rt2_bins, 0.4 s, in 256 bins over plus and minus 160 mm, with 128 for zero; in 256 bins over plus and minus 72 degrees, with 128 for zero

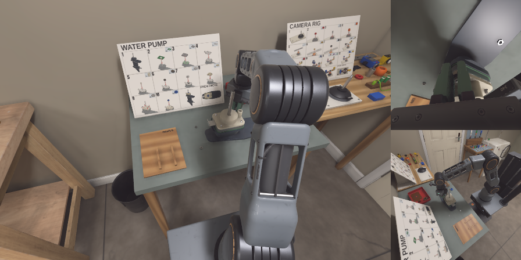R 517 -151 95, -2 3 -100, -74 -68 -1, 9. Base. Head -14 49. Camera 16 147 590, 64 -16 -75, -25 -97 0

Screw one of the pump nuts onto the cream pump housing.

0 122 125 129 126 129 67 255 128 128 128 128 128
